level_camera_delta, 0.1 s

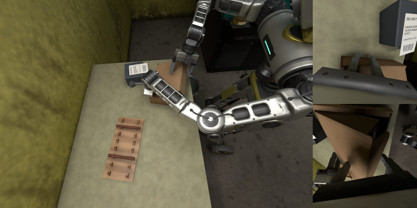R 83 609 513, -29 89 -35, 94 33 7, 92. L -90 668 457, -15 92 37, 18 -34 92, 30. Base. Camera 723, -6 88 47, 100 7 0

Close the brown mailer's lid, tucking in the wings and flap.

R491507500501501505493 L501502500500499499500 B500500500
